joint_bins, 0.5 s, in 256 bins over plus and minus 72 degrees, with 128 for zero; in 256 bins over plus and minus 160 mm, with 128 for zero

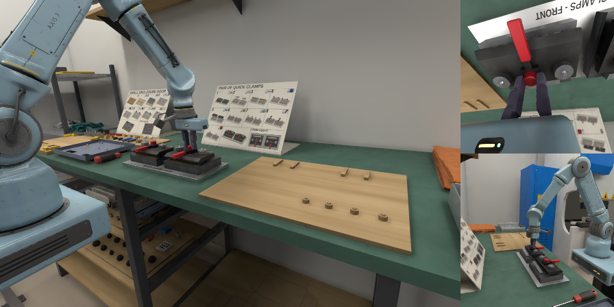R joints -4 30 -19 120 8 38 -38, 485 -81 86, 0 0 -100, -1 100 0, 20. Torso joints 538. Base. Camera -60 -630 267, 79 55 -28, 56 -83 -6

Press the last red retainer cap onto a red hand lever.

128 128 128 128 128 128 128 123 128 128 128 128
